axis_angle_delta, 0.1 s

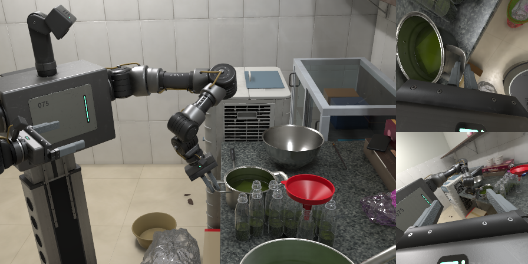R 399 -112 1275, -10 99 -7, 98 8 -18, 110. L 439 379 910, 41 29 -87, -44 -77 -46, 11. Camera 1372 -499 1728, -69 59 -42, 67 75 -3

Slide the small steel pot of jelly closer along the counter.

right position: 0.0 -0.1 0.0; rotation: 0.99 -0.13 -0.01 0.1
left position: -0.1 -0.2 0.0; rotation: -0.88 0.47 -0.09 0.9; gripper: 0.0
